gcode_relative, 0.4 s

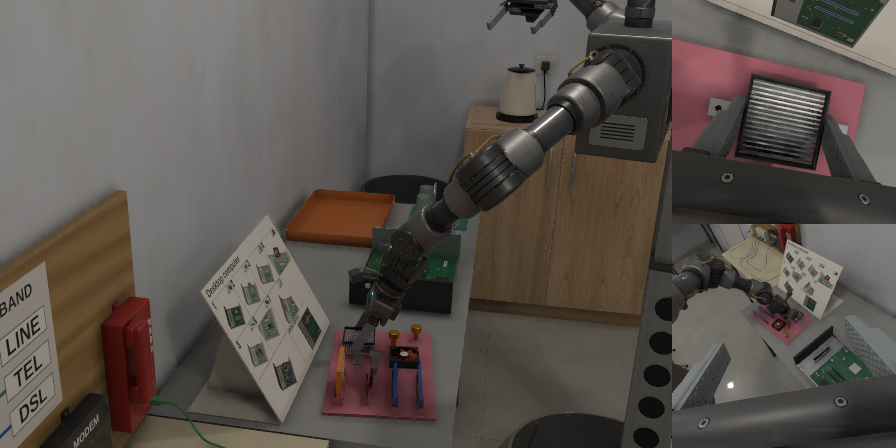R 331 25 668, 26 83 -50, 95 -30 -1, 110. L 492 539 39, 43 17 -88, 36 -93 0, 70. Base. Camera -127 1975 893, 40 -85 -35, -90 -43 1

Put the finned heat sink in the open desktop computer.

T2 G91 G1 X1.6 Y-8.1 Z41.6 A-0.1 B0.1 C-0.3 S59.6
